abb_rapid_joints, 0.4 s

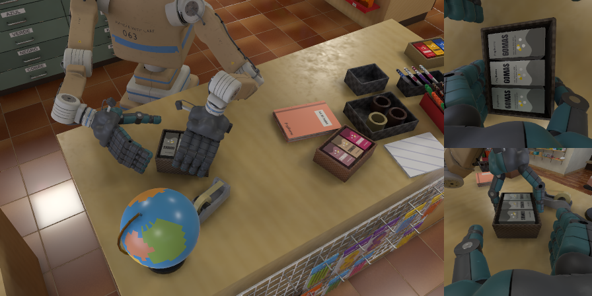R joints 84 -3 39 73 -82 23, 671 253 87, -14 91 -40, 99 15 -1, 156, tips 0 -94 181, 43 90 184, 14 90 184, -14 90 184, -43 90 184. L joints 54 57 82 -107 110 -157, 646 401 50, 23 -31 -92, -97 -14 -20, 131, tips 0 81 181, 43 -76 184, 14 -76 184, -14 -76 184, -43 -76 184. Torso joints 250. Camera 1434 681 1034, -64 -15 -76, -26 97 3
T_ROB_R: MoveAbsJ [83.8,-2.6,38.9,73.4,-82.4,23.4], vmax, fine, tool0;
T_ROB_R: g_MoveTo 156.4;
T_ROB_R: Set_thumb [0.0,-93.8,181.0];
T_ROB_R: Set_index [42.7,90.4,183.9];
T_ROB_R: Set_middle [14.2,90.4,183.9];
T_ROB_R: Set_ring [-14.2,90.4,183.9];
T_ROB_R: Set_little [-42.7,90.4,183.9];
T_ROB_L: MoveAbsJ [54.2,57.2,81.5,-106.9,109.7,-157.0], vmax, fine, tool0;
T_ROB_L: g_MoveTo 131.0;
T_ROB_L: Set_thumb [0.0,81.0,180.6];
T_ROB_L: Set_index [42.7,-75.8,183.5];
T_ROB_L: Set_middle [14.2,-75.8,183.5];
T_ROB_L: Set_ring [-14.2,-75.8,183.5];
T_ROB_L: Set_little [-42.7,-75.8,183.5];
Set_torso [250.3];

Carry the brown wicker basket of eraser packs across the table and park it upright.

T_ROB_R: MoveAbsJ [86.5,-5.7,31.6,73.0,-78.9,19.0], vmax, fine, tool0;
T_ROB_R: g_MoveTo 126.0;
T_ROB_R: Set_thumb [0.0,-77.7,180.4];
T_ROB_R: Set_index [42.7,71.2,184.0];
T_ROB_R: Set_middle [14.2,71.2,184.0];
T_ROB_R: Set_ring [-14.2,71.2,184.0];
T_ROB_R: Set_little [-42.7,71.2,184.0];
T_ROB_L: MoveAbsJ [54.0,57.3,81.7,-106.7,109.4,-156.9], vmax, fine, tool0;
T_ROB_L: g_MoveTo 116.1;
T_ROB_L: Set_thumb [0.0,61.5,183.5];
T_ROB_L: Set_index [42.7,-68.0,184.7];
T_ROB_L: Set_middle [14.2,-68.5,184.7];
T_ROB_L: Set_ring [-14.2,-68.0,184.7];
T_ROB_L: Set_little [-42.7,-68.0,184.7];
